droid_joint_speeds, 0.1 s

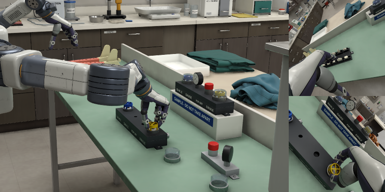R joints 94 75 -104 120 -125 57 -122, 519 -324 72, 0 0 -100, 100 -2 0, 29, tips 16 23 124, 25 66 126, 6 67 125, -10 43 56, -22 42 51. L joints 81 56 -52 122 68 -101 56, 500 229 258, 0 0 -100, -100 0 0, 96, tips 15 12 123, 21 -106 124, 4 -106 125, -13 -107 122, -28 -104 102. Torso joints 667. Base. Camera -401 -1368 605, 61 73 -30, 77 -64 1

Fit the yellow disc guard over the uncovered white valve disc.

[0.00, 0.00, 0.00, 0.00, 0.00, 0.00, 0.00, 0.63, -0.001, -0.028, 0.001, -0.001, 0.027, 0.003, 0.000, 0.024, 0.001, 0.000, 0.000, 0.000, 0.000, 0.000, 0.000, 0.00, 0.00, 0.00, 0.00, 0.00, 0.00, 0.00, 0.00, 0.000, 0.000, 0.000, 0.000, 0.000, 0.000, 0.000, 0.000, 0.000, 0.000, 0.000, 0.000, 0.000, 0.000, 0.000, 0.000, 0.000, 0.000, 0.00]
